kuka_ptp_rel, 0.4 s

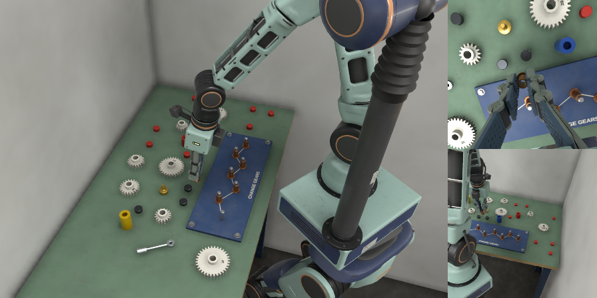R joints -20 12 29 131 -15 31 23, 300 276 104, 12 9 -99, 60 -80 0, 14. Torso joints 363. Camera -399 715 992, 57 -43 -70, -59 -81 2

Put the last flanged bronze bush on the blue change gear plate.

PTP_REL {A1 -6.48, A2 -7.30, A3 4.21, A4 9.60, A5 2.51, A6 -2.82, A7 9.64}
GRIP(0.1)
